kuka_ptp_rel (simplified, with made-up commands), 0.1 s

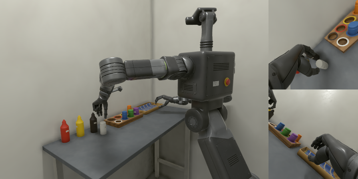R joints 21 42 -48 98 0 7 42, 492 -84 93, 55 54 -64, 45 45 77, 31, tips 15 24 124, 21 70 125, 4 70 125, -12 71 122, -28 73 109. L joints 61 92 -80 112 57 -42 46, 399 462 127, 0 -1 -100, -99 -14 0, 51, tips 15 -14 125, 24 -79 126, 6 -80 126, -10 -40 66, -22 -39 59. Torso joints 392. Base. Camera -572 827 448, 84 -53 -16, -54 -84 -3

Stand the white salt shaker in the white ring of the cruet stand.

R: GRIP(31.2)
L: GRIP(50.6)
